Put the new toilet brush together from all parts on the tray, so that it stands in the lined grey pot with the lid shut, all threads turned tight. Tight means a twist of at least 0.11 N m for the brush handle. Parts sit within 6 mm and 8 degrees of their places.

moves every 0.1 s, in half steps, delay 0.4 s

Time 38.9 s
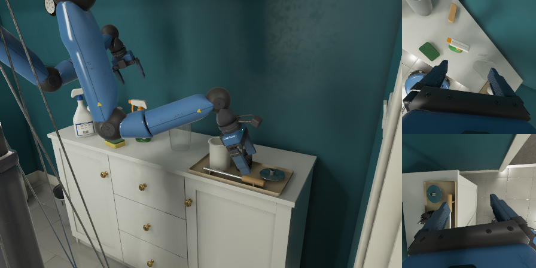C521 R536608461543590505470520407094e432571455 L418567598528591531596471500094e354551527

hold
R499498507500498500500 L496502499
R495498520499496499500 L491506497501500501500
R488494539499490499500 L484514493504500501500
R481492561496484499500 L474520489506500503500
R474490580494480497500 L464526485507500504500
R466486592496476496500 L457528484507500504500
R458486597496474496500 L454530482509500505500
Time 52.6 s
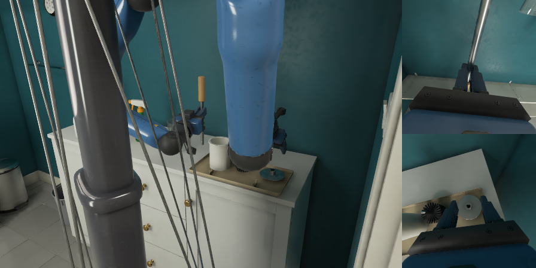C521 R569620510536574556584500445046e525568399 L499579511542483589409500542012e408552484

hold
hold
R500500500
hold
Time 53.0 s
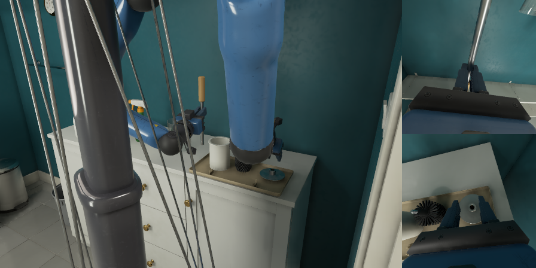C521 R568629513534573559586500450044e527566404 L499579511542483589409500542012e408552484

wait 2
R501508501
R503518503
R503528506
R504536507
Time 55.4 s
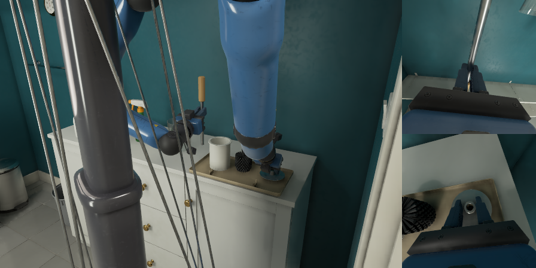C521 R569644515534573559587501450025e530561414 L499579511542483589409500542012e408552484

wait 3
R500486500
R500470500
R500450500
R500430500
R494414503500498500500
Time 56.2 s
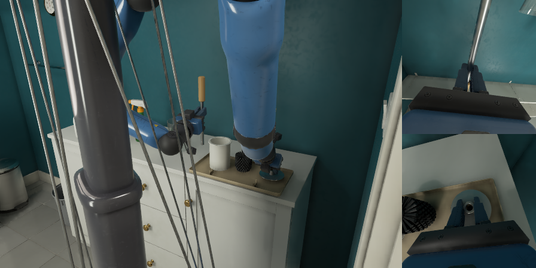C521 R569644515534573559587501450025e530561414 L499579511542483589409500542012e408552484

R485408508
R469418518500496500500
R453434530500492500500
R432458540500490500500
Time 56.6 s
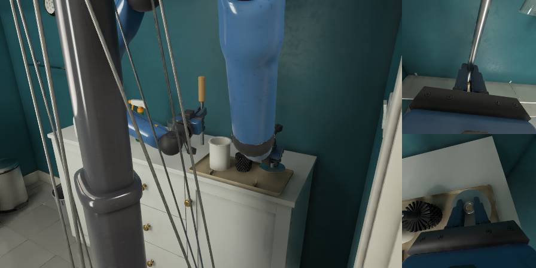C521 R569634515534573559587501450025e528564408 L499579511542483589409500542012e408552484

R418480546500490500500
R422498545500490500500
R433508539500490500500
R451510525500492500500
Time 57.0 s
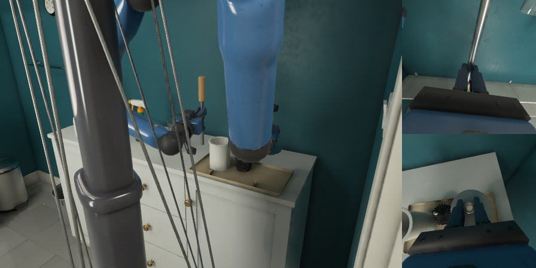C521 R562616518531573560588501453025e525565406 L499579510542483589409500542012e408552484

R471508516
R486504506
R496500502
hold
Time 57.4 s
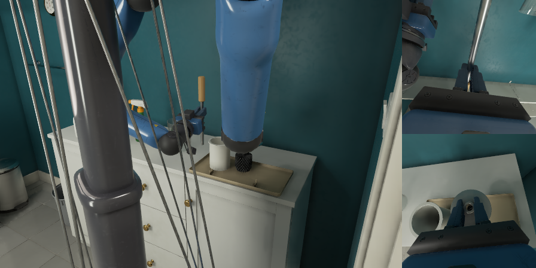C521 R546615528527574562592500460025e522562413 L499579511542483589409500542012e408552484

hold
hold
hold
hold
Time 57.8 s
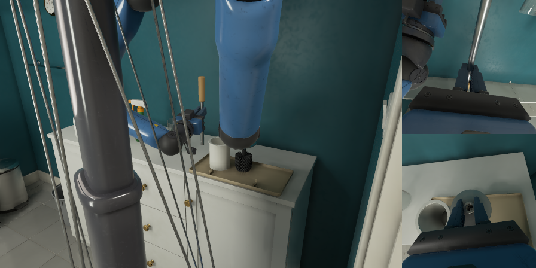C521 R542616530526574563592500461025e521561415 L499579511542483589409500542012e408552484

R500502500
R500506500
R500512500
R500516500
R500516500
R500518500
R500516500
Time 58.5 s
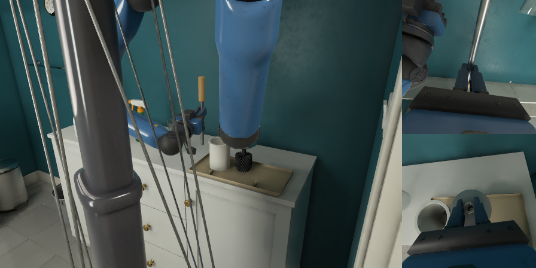C521 R542617530526574563592500461025e521561415 L499579511542483589409500542012e408552484

R500512500
R499508499
R499504499500498500515
hold
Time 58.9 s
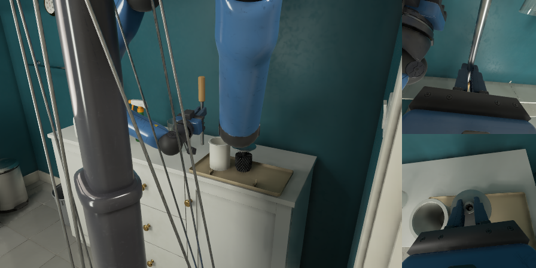C521 R542621531526574563592500461025e521561416 L499579511542483589409500542012e408552484

R501500499
hold
hold
hold
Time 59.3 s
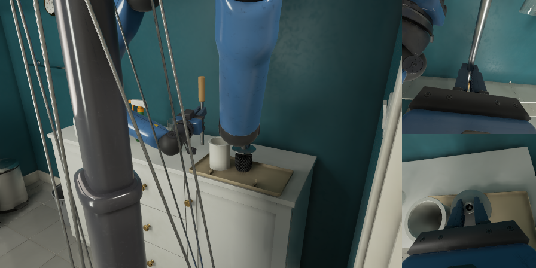C521 R542623531526574563592500462025e521560416 L499579511542483589409500542012e408552484

hold
hold
R498490496
R494476489
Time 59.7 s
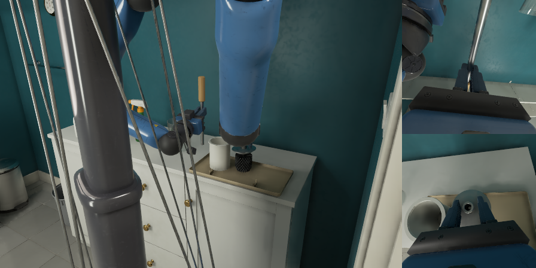C521 R542623531525574563593500462040e521561416 L499579511542483589409500542012e408552484

R491460478
R488444469497500500510
R483432457493500502500
R480426448490500505500 L503500500
R477426443487498505500 L510500504500496500500
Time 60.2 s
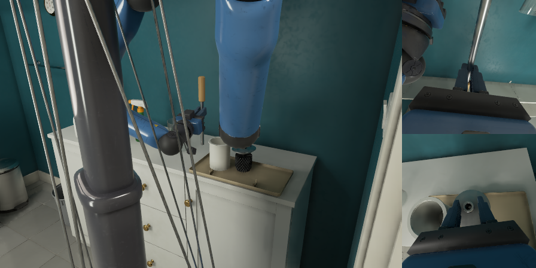C521 R541619529525574563593500462040e520563412 L499579511542483589409500542012e408552484

R477428440485498505500 L520500511500490500500
R478428441483498506500 L537502519501482499500
R480426448482498508500 L556504525501476499500
R488422464483498506500 L570506533500470500500
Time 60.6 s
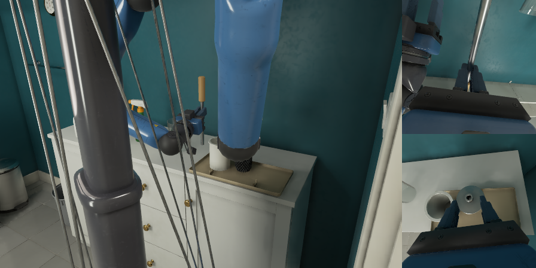C521 R538606520524577560593500462050e519566406 L499579511542483589409500542012e408553484

R495420482483498506500 L579508539500466500500
R501424501482498508500 L583508540500466500500
R506430520479498508500 L583508540500464500500
R512446534478498509500 L575510537497464500500
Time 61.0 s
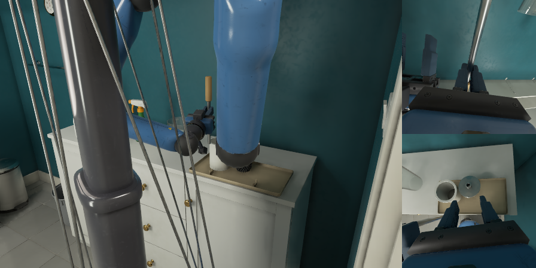C521 R532587506519585550593500464050e519566404 L509579515527481595404500527012e422564466

R514464541478498509500 L569512532497466500500
R517484543476500508500 L556512525499470499500
R518496548473500508500 L543510519499474499500
R518500550475500509500 L527508512497480500500
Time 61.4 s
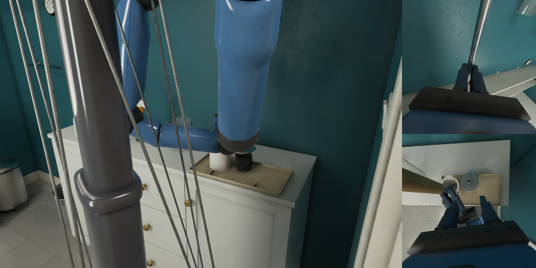C521 R532573507514591540594500466050e520561415 L525581523503480598400500504012e446571463

R516502550475500509500 L516504507499488501500
R514502543478500509500 L506502503500494500500
R511500535482500508500
R508498527487500505500
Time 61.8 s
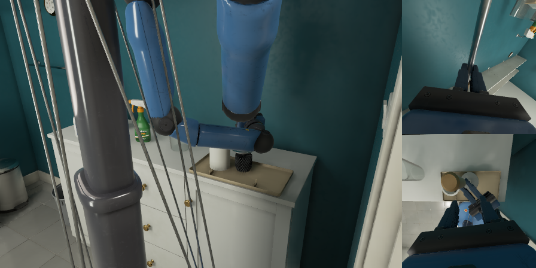C521 R536569517508597522594500466050e524548433 L538584529480481596402501480012e473571465

R505498515493500502500
R503498506497500500500
R501498501
hold
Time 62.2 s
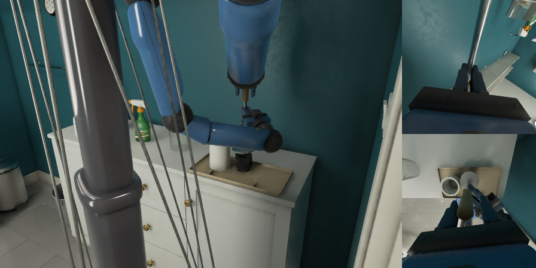C521 R540569527501600502594500466050e529527449 L540585531474482595404500473012e480570466

hold
hold
R497500500
R499500501
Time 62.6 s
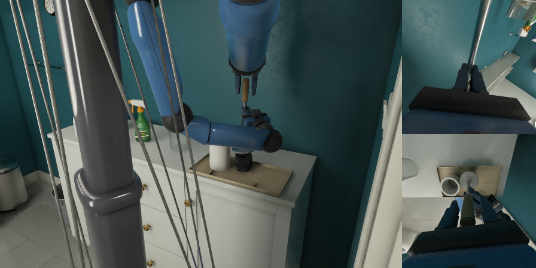C521 R540569529500600500594500466050e529524451 L540584530474482595404500474012e480570466

R499500501
R499498501
hold
hold
R500500500500500500460
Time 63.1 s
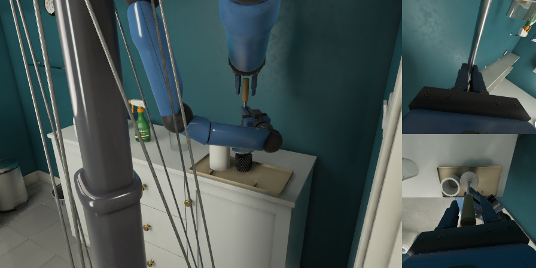C521 R540569529500600500594500466050e529524451 L540585530474482595404500474012e479570466

R500500500500500500460
R500500500500500500460
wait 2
R499498499500500500465
hold
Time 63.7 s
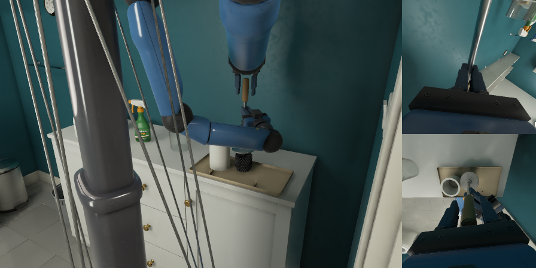C521 R540569529500600500594500466050e529524451 L540585530474482595404500474012e479570466

hold
L500500500500500500520
hold
hold
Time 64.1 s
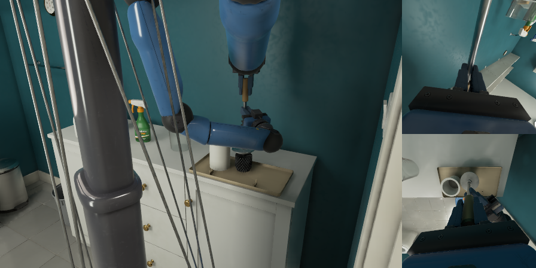C521 R540569529500600500594500466023e529524451 L540584530474482595404500474012e479570466

hold
hold
hold
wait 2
L502498486
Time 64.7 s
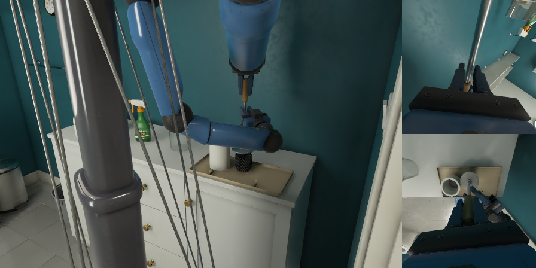C521 R540569529500600500594500466023e529524451 L540585530474482595404500474030e480570466

L506500473499500501500
L510504463495500509500
L512510459492496517540
L512516461485494533540
L510524469477492547540
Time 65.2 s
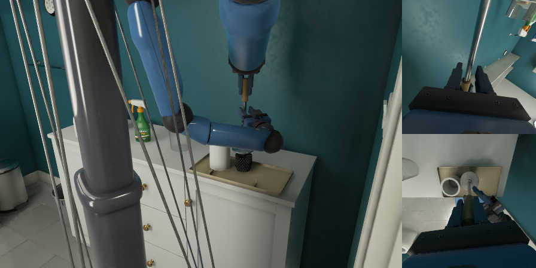C521 R540569529500600500594500466023e529524451 L540584528474482595404500474032e480570465

L507530481471490560540
L503534491465490569540
L501536496462492572540
L501536496463494575528
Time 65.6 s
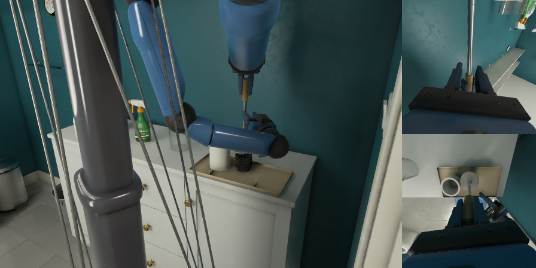C521 R540569529500600500594500466023e529524451 L543588520474486596406479472032e482570464

L503536497463498575500
L503536497462500572500
L503536494462502572500
L503536494461504573500
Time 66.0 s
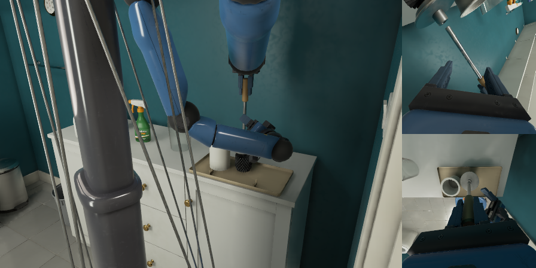C521 R540569529500600500594500466023e529524451 L544595518472497596434428479081e485569463

L503536497461506573500
L503536497460508572500
L503536494460512572500
L503536494461514570500
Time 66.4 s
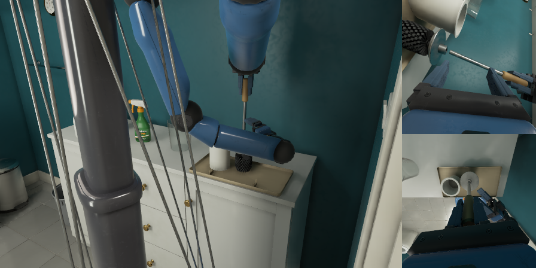C521 R540569529500600500594500466023e529524451 L544604517471509595484401504088e487569463

L503536494461516570500
L503536494460520569500
L503536494460522569500
L503536494461522568500
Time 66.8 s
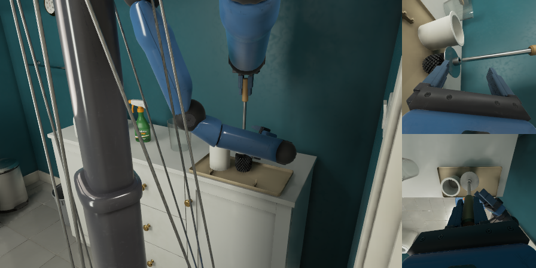C521 R540569529500600500594500466023e529524451 L545612516470521593539414532088e489568463

L503532494465522560500
L503526494470520549500
L501520496478516535500
L500512497485510522500
